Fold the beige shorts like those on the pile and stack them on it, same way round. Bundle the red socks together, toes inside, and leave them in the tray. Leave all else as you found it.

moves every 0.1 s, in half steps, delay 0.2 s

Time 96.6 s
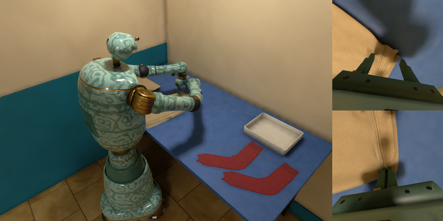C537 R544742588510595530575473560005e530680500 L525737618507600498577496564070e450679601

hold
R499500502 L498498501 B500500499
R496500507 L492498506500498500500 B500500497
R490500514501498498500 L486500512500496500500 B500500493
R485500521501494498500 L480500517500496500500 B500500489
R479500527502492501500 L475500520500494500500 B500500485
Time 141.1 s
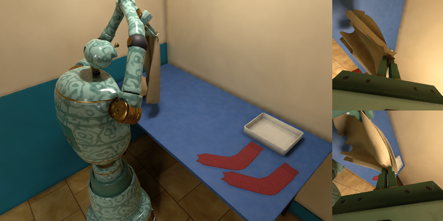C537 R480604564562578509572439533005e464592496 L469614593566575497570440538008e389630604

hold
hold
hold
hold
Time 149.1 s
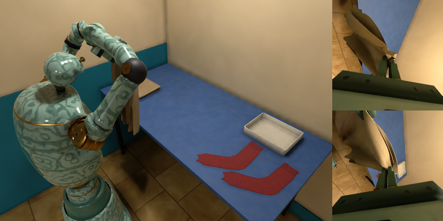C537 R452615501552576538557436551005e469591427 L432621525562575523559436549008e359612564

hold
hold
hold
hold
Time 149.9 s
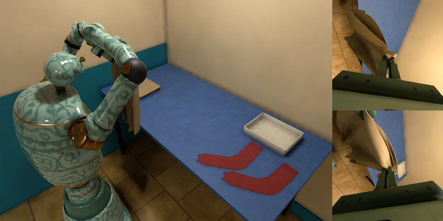C537 R452615501552576538557436551005e469591427 L432621525562575523559436549008e359612564

hold
hold
hold
R495512494499498502500 L495512494498500501500
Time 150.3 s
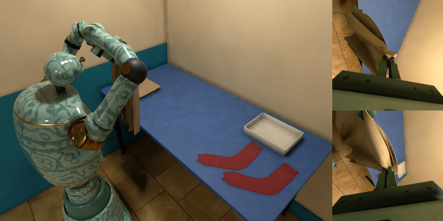C537 R452615501552576538557436551005e469591427 L432621525562575523559436549008e359612564

R491528489498498506500e515514500 L491526489497502503500
R490538486498500508500e516516501 L488534486498504506500
R491540487496500507500e515514500 L488538486498504508500
R491542487496498507500e516516501 L491542487495504509500
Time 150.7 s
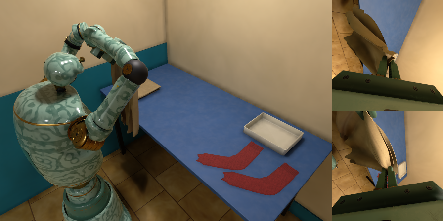C537 R451619500550578538558437552005e472593427 L430624523561576522560438550008e359614565

R491548487495498509500 L493546489495504509500
R496554493495500509500 L498550493497504510500
R499558496493500508500 L499554496498504508500
R501560496493500508500 L501558498496504507500
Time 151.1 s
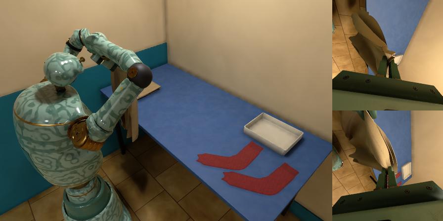C537 R449627497546581537560441554005e475596427 L429632521557580518565442549008e360616566

R501564498495500509500 L500562500495504509500
R502566499495498509500e526544516 L502564499497504510500
R502570499493498508500e528548517 L502568499497506510500
R502572499493500508500e526548516 L504570499495506509500
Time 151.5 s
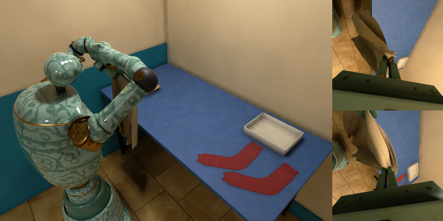C537 R450640497541585533564447556005e479602429 L429645521553584515570448549008e361623569

R502574499495500509500 L504570499495504509500
R502574499495500509500 L504572499496504511500e517558507
R504576499493500508500 L504574499496506511500e513562506
R504576499493500508500 L504574499497506510500
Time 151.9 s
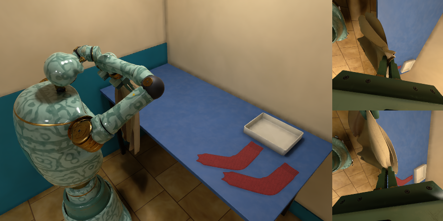C537 R451657497535589529567455559005e486615433 L430661521547588510575455548008e364637571

R504576499495498509500 L504572501497504510500
R504576499495498509500 L504572501497504510500
R504576499495500509500 L506572502497506510500
R504574501495500509500e516568503 L506572502497506510500
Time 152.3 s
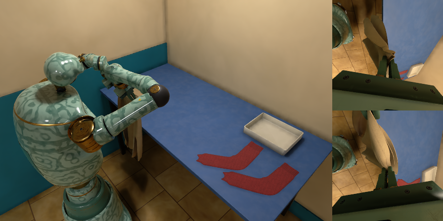C537 R452674497529592526569462561005e490627435 L432677521540591506580462546008e366648572

R506572500496500507500e512568502 L504572501498506508500
R506570500496500507500e511566497 L506568500498506508500
R506570500496500507500e507564498 L506566502498506508500
R506568502496500507500e506562495 L506564502497504510500
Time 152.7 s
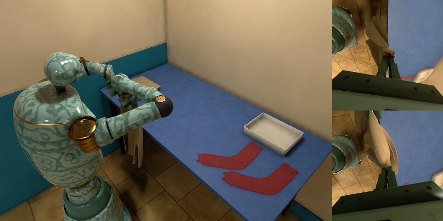C537 R453688498524595522571467562005e492638435 L433691521535594503584467543008e366657571

R506564502496500507500 L506562502498504508500
R506560502496500507500 L506558502498504508500
R506558502496500507500 L506556502498504508500e500544487
R506554502496500505500 L506552502498504506500
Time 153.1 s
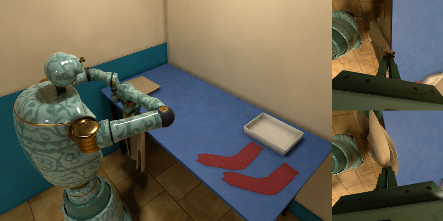C537 R455704498518597519573474563005e493653434 L435706522529596500588474541008e366670569

R506550502496500505500 L506548502498504506500
R504546501496498505500 L504542501500504506500
R504542499498500506500 L504540501500504506500
R504538501499500504500 L504536501499504504500
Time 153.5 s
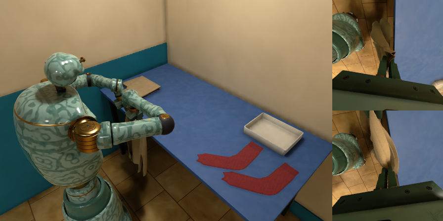C537 R456714499515598516574479564005e493660434 L436716522525597498590478539007e366676567

R504532501499500504500 L504530501499502504500
R502518501 L501516502
L500504500
hold
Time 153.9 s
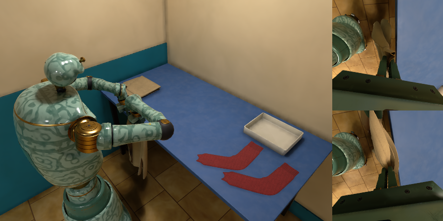C537 R457723499511598514574483564005e492667432 L437725523521598497591482537007e366680565

hold
R498498499
hold
hold
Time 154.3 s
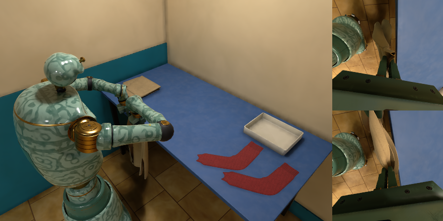C537 R458723499511598514574482564005e492667432 L437725523521598497591482537007e366680565

R498498501 L499498502
hold
hold
hold
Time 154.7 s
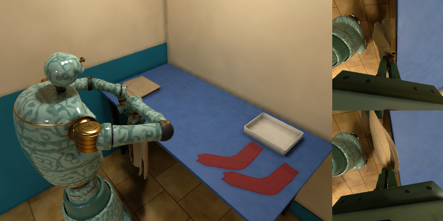C537 R457723500511598514574482564005e492667432 L437725523521598497591482537007e366680565

hold
hold
hold
hold
hold
